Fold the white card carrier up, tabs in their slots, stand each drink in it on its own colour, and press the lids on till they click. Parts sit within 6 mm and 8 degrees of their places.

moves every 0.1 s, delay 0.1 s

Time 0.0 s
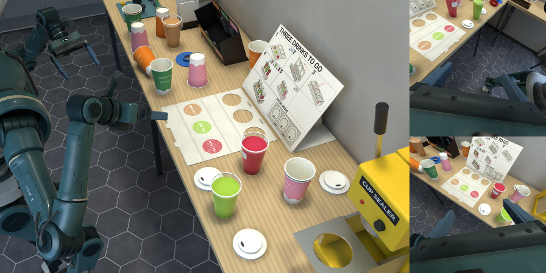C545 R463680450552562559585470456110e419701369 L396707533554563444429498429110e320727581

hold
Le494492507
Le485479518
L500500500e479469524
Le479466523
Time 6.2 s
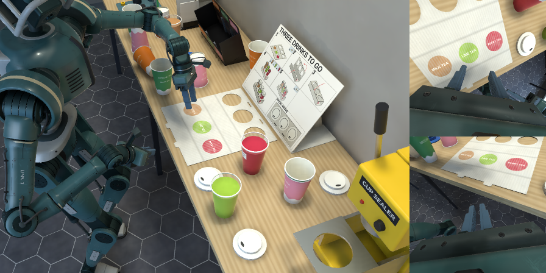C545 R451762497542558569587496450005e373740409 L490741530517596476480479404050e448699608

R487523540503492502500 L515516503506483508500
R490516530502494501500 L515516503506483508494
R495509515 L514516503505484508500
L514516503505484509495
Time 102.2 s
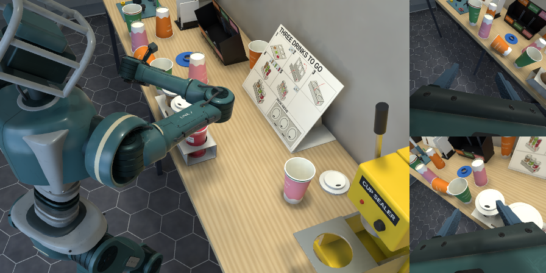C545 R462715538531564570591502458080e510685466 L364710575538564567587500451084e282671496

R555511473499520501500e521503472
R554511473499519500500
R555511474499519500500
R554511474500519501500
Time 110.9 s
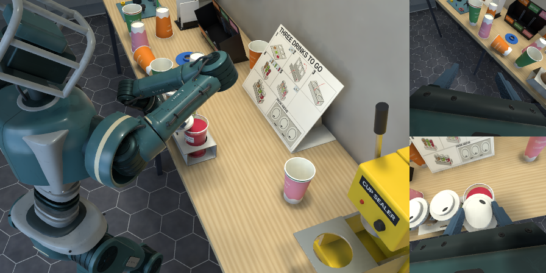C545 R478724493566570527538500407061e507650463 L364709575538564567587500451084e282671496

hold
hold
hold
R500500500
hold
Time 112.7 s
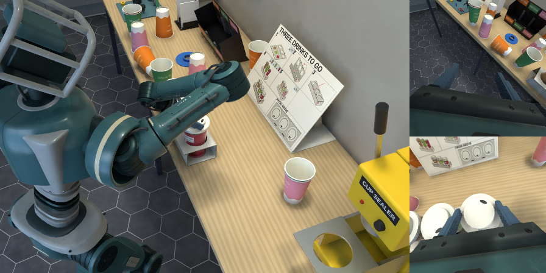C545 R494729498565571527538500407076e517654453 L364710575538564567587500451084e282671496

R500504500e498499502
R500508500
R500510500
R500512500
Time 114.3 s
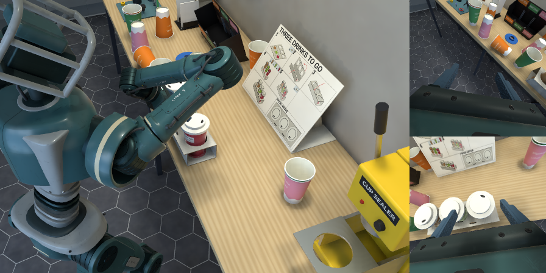C545 R480710493565571527538501408097e508639453 L364709575537564567587500451084e282671496

R472471488e469460496
R480479491e481478497
R490490496
R496497499499500500500
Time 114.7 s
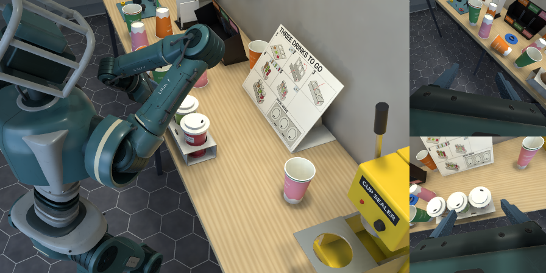C545 R471700489565571527538501407100e499628452 L364709575538564567587500451084e282671496

hold
R500500500
hold
hold
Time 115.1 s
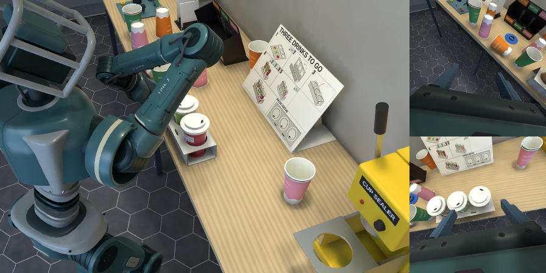C545 R471700489565571527538500407100e499628452 L364710575538564567587500451084e282671496

hold
hold
hold
hold
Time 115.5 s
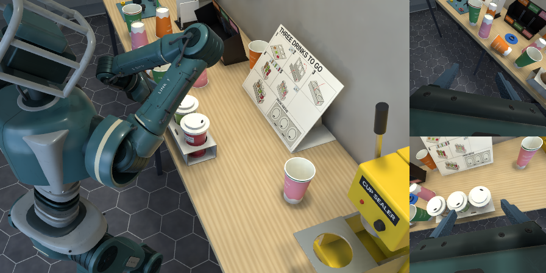C545 R471700489565571527538500407100e499628452 L364709575538564567587500451084e282671496

hold
hold
hold
hold
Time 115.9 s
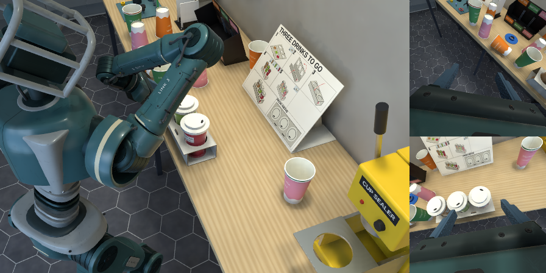C545 R471700489565571527538500407100e499628452 L364709575538564567587500451084e282671496

done
